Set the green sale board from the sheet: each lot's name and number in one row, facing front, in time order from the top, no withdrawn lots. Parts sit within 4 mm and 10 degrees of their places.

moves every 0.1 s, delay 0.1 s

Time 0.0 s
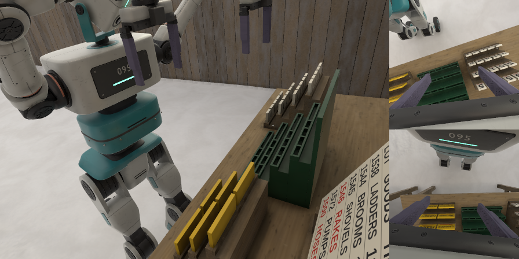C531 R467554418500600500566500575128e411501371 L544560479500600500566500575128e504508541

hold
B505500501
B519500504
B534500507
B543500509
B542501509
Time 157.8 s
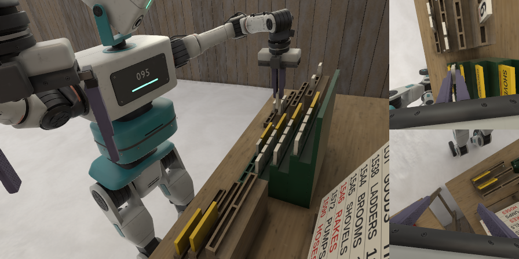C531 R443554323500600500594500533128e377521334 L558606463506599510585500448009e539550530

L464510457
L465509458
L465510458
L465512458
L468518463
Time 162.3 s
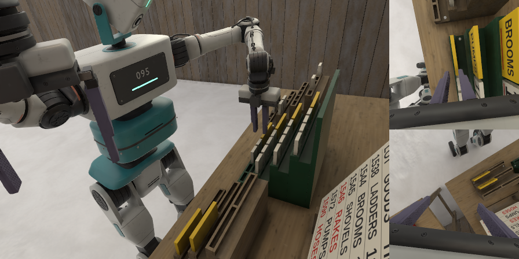C531 R443554323500600500594500533128e377520334 L546629459505599509585500448024e541554527

L524500548
L524500548
L524501547
L524501547
L524500547e473509526
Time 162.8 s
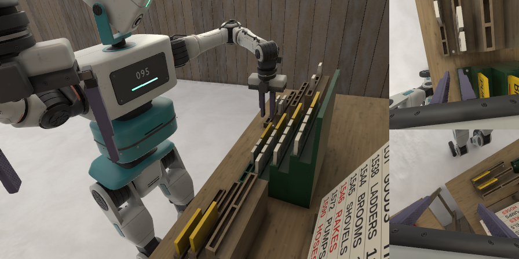C531 R443554323500600500594500533128e377520334 L557630482505599509585500448024e526559548

L524500547e474509522
L524500547e477509517
L524501546
L524501546
L524502547
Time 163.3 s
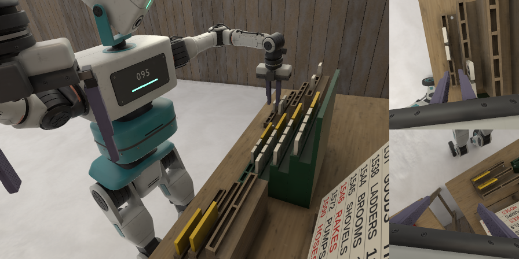C531 R443554323500600500594500533128e377521334 L571630511505599509585501448024e514563557

L522506544500500499500
L518514534
L512519523e499503500
L506518512e500502500
L502513504e500500500
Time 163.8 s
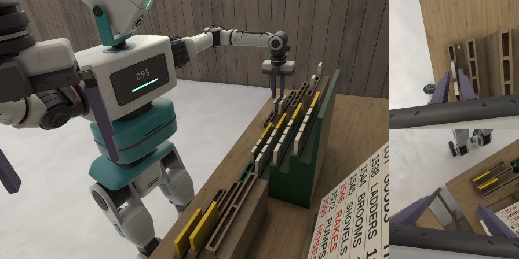C531 R443554323500600500594500533128e377521334 L579636527505599509585500448024e511564559

Le500500500
hold
L500500500
hold
L500500500500500500476
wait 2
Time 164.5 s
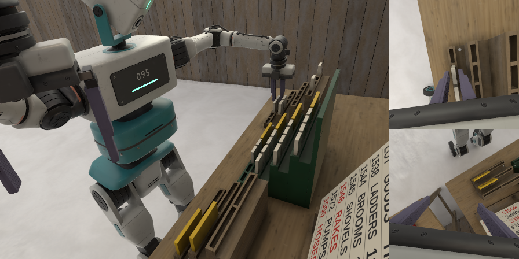C531 R443554323500600500594500533128e377521334 L579639528506599509585500448024e511564559

hold
hold
hold
L500498500
L500492499
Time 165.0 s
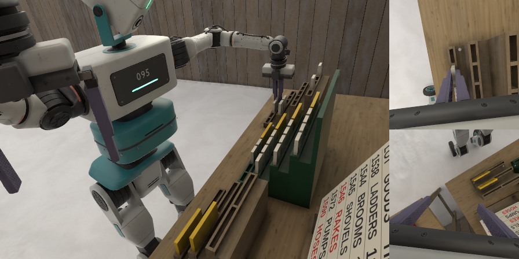C531 R443554323500600500594500533128e377521334 L579638528506599509585500448009e511563559

L501482499
L500468500
L500459500
L499457498
L496463492
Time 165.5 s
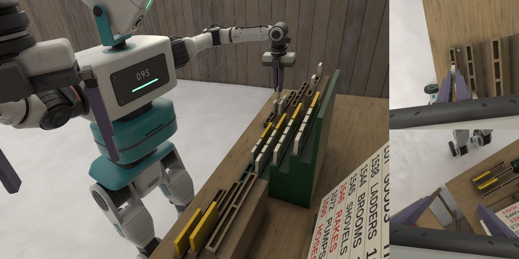C531 R443554323500600500594500533128e377521334 L579619527506599509585499448009e511563559

L489476478e507501495
L482487465e509501494
L478495457
L476500454
L475501452
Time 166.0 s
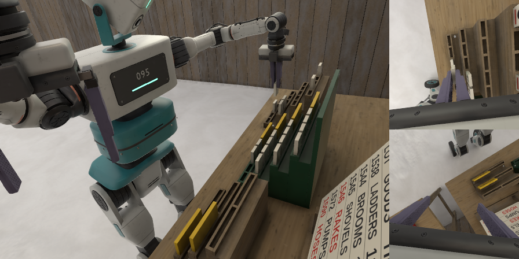C531 R443554323500600500594500533128e377521334 L569614506506599510585500448009e516562556

L475501452
L475501452
L475501452
L475500452
L475500452
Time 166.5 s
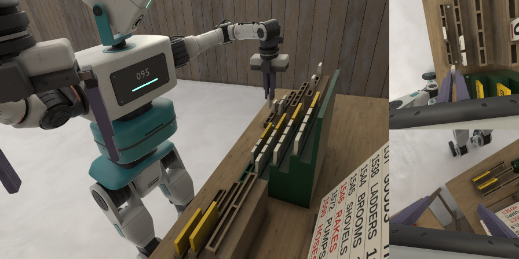C531 R443554323500600500594500533128e377521334 L557614482506599510585500448009e528557546

L475501452e526488467
L476501452e526487462
L476500453e524486458
L475501453e522488455
L475500452e519488452
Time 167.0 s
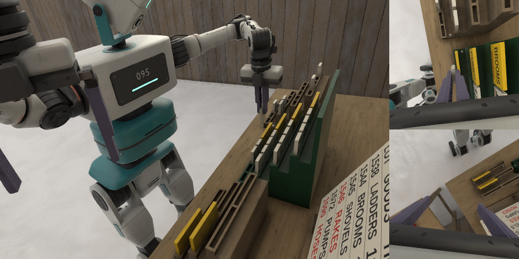C531 R443554323500600500594500533128e377520334 L543615456506599510585500448009e542550524

L475500452
L476500452
L476501453
L476503454
L479508459e501497454
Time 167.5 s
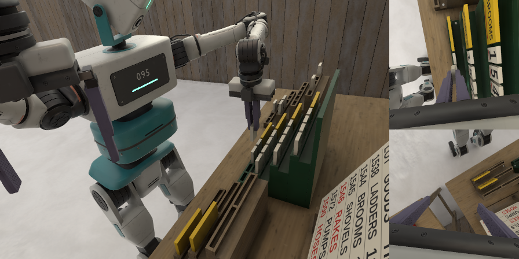C531 R443554323500600500594500533128e377521334 L529616427506599510585500448009e548546495

L485518472e499502466
L492528484
L497534494
L500533499
L500525500
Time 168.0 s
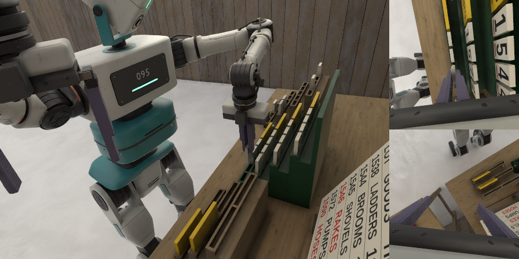C531 R443554323500600500594500533128e377521334 L526631421506599509585500448009e549552484

L500515500500500500500
L500506500
hold
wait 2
L501501500
L501503500
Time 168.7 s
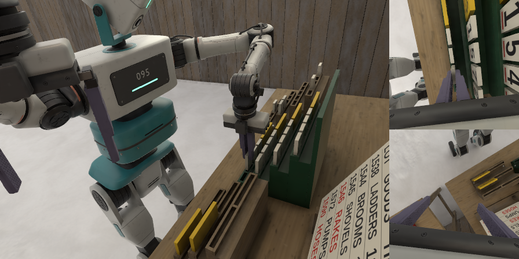C531 R443554323500600500594500533128e377521334 L526634421506599509585500448009e549554483

L500505501
L500506500
L500506500
L500505500
L500505500
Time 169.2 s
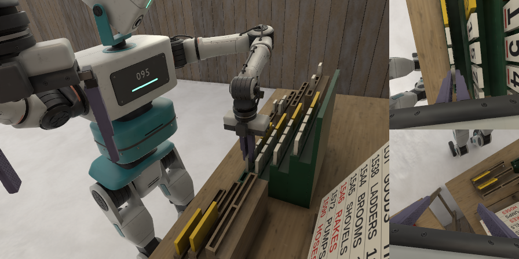C531 R443554323500600500594500533128e377521334 L526637421506599509585500448009e549556483

L500506500
L500505500
hold
L500500500
L500500500
hold
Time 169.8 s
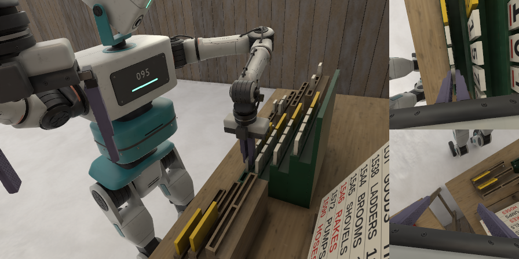C531 R443554323500600500594500533128e377521334 L526639421506599509585500448009e549557483

L500500500500500500515
hold
hold
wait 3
L501498501
L503493503
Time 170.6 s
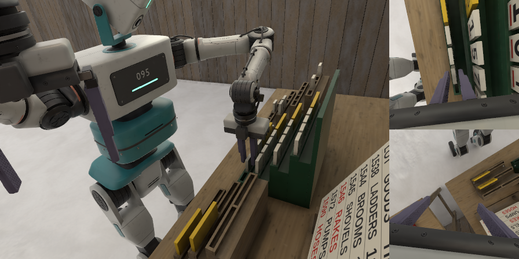C531 R443554323500600500594500533128e377521334 L526638421506599509585500448024e549556483

L507487509
L513484521e501488526
L520483531
L525484537
L527487540
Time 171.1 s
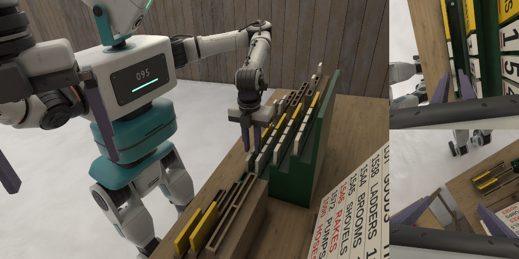C531 R443554323500600500594500533128e377521334 L534630434506599509585500448024e549552500

L528489542
L528490542
L528490542
L529491542
L529491542
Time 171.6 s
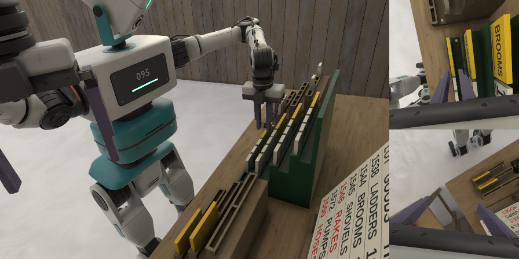C531 R443554323500600500594500533128e377521334 L550625457505599509585500448024e541554526

L529491542
L529491542
L528491542
L529492542
L529495542
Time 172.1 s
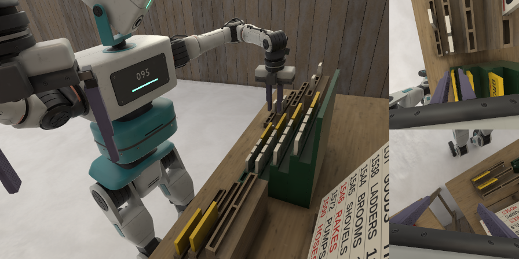C531 R443554323500600500594500533128e377521334 L563620478505599509585500448024e531557543

L528498542
L526504539
L521512531
L515516521
L508515511
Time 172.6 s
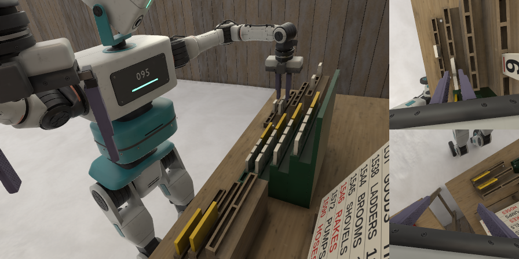C531 R443554323500600500594500533128e377521334 L577623499505599509585500448024e524559549

L503511504
L501506501
hold
hold
L500499500500500500476
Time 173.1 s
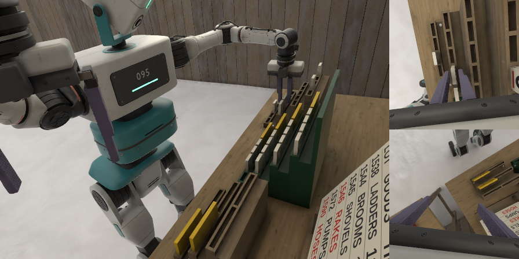C531 R443554323500600500594500533128e377521334 L578626500505599509585500448024e524559549

hold
L500500500
hold
hold
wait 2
L500494500
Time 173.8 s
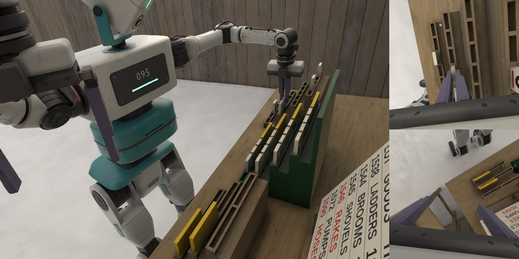C531 R443554323500600500594500533128e377521334 L578626500506599509585500448009e524559549

L500486500
L500473500
L500462499
L499458498
L497460497
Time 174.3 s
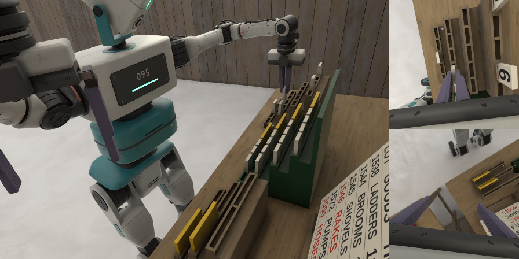C531 R443554323500600500594500533128e377521334 L578611500506599509585500448009e525558549

L491472487
L483487474
L476498463e510493488
L472504458e511491485
L470507455e514492483
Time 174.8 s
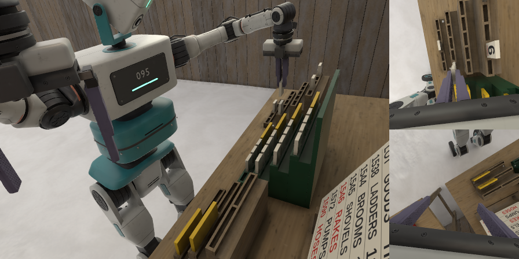C531 R443554323500600500594500533128e377520334 L568604485506599510585500448009e530555543

L470507455e516491478
L470507456
L470507456
L470508455
L470507455
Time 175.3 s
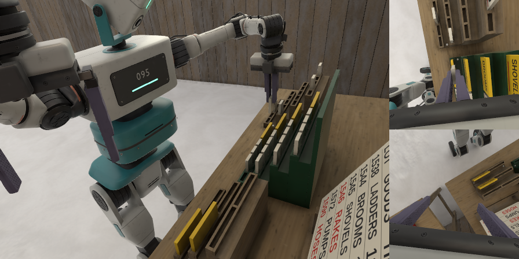C531 R443554323500600500594500533128e377521334 L552608460506599510585500448009e540550527

L470507456e515488460
L470507456
L471506456
L470507456
L470507455
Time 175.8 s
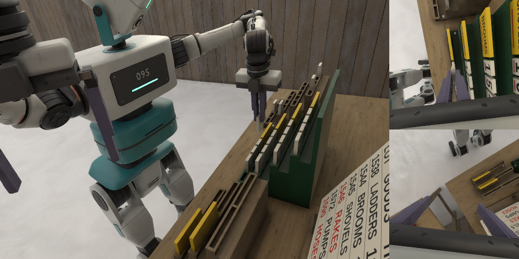C531 R443554323500600500594500533128e377521334 L534612433506599510585500448009e548545502

L471507456e501495449
L471508456e498496451
L472510458e495500452
L479518468e495507462
L487527480e497512476
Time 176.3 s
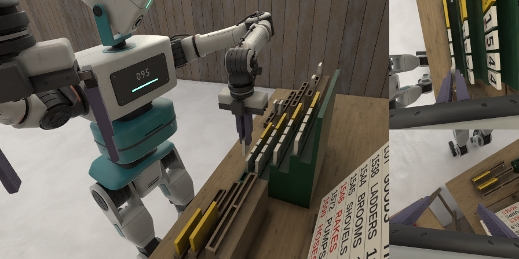C531 R443554323500600500594500533128e377521334 L520619412506599510585501448009e547545475

L494533491e499516487
L499535497e501517495
L501529500
L500519501
L500509500
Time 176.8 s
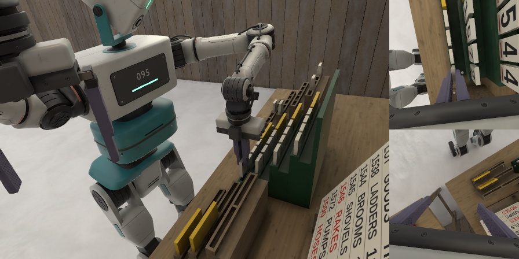C531 R443554323500600500594500533128e377521334 L519633411505599509585500448009e547553472

L500503500
hold
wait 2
L500501500
L501502500
L501504500
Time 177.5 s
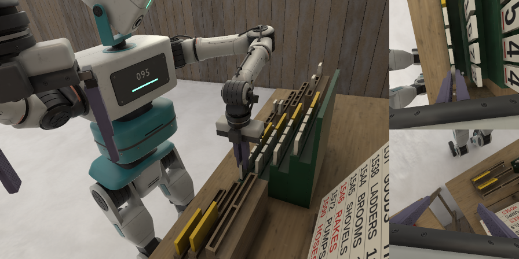C531 R443554323500600500594500533128e377521334 L520635411505599509585500448009e547553471

L500505500
L500506500
L500506500
L500505500
L500505500
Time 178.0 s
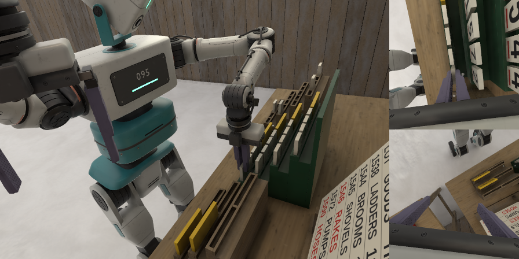C531 R443554323500600500594500533128e377521334 L520637411506599509585500448009e547555471

L500505500
L500503500
L500501500
hold
hold
L500501500500500500515
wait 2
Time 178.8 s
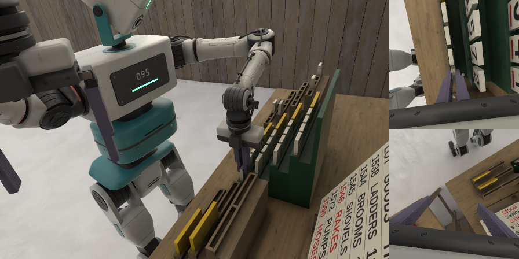C531 R443554323500600500594500533128e377521334 L520639411506599509585500448009e547556471

hold
hold
hold
L500496500
L500490500
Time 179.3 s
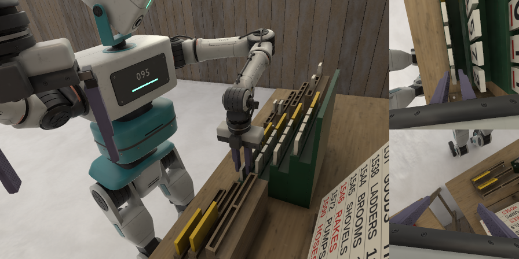C531 R443554323500600500594500533128e377521334 L520639411505599509585500448024e547556471

L499480500
L497469501
L496463503e499477505
L493464505e498478504
L492470505
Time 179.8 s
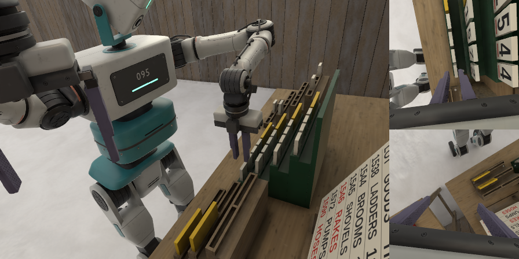C531 R443555323500600500594500533128e377521334 L517621412506599509585500448024e546547473

L494480504
L497489502
L499495501
hold
hold
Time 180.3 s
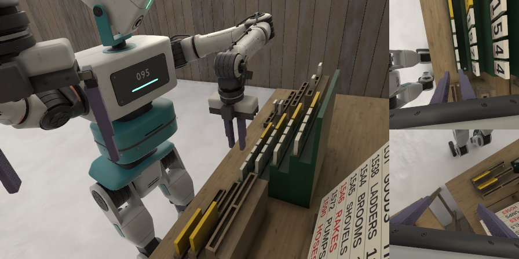C531 R443554323500600500594500533128e377521334 L516616413506599509585500448024e546544474

Re499496499 L499496502500500500540
L498491505500500500540
L498483509500500500540
L497476512500500500540
L496469515500500500540
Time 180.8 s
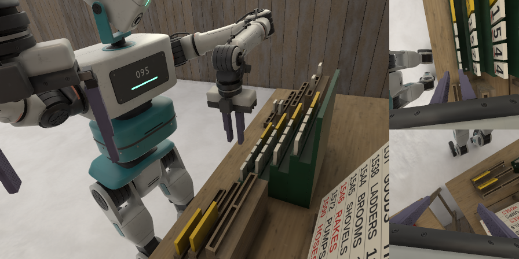C531 R443555323500600500594500533128e376520334 L515609417506599509585500448042e546540477

L495468517501500500540
L496471515501500500540
L497477512500500500540
L498484508500500500540e498490508
L499490505501500500537
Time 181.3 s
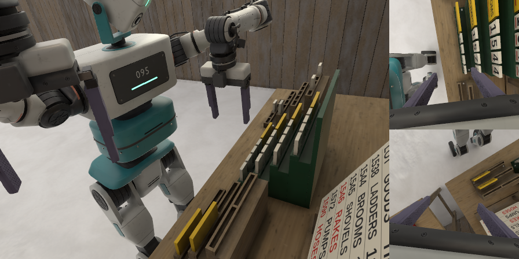C531 R443554323500600500594500533128e376520334 L513595424506599509585499448110e545534483

L499495502
hold
hold
hold
hold
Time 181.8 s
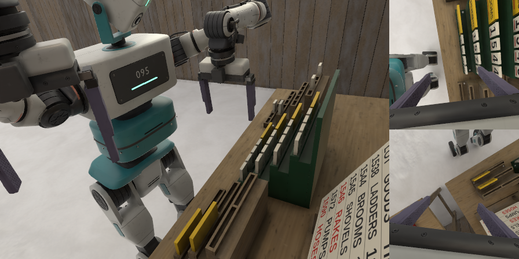C531 R443554323500600500594500533128e376520334 L513594424506599510585500448128e545533483

hold
hold
hold
hold
hold
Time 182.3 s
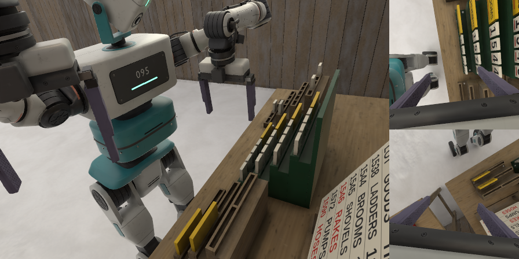C531 R443554323500600500594500533128e376520334 L513594424506599510585500448128e545533483

done
